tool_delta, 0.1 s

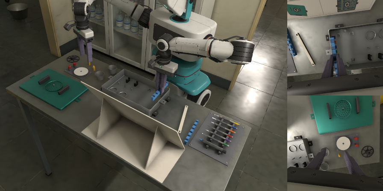R -270 729 1129, 0 100 0, -63 0 77, 70. L 120 770 922, 1 100 0, -85 1 53, 11. Base. Camera 1714, 3 66 75, 100 -5 0

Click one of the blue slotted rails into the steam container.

R500500500500500500500 L509523540498501501489 B500500500
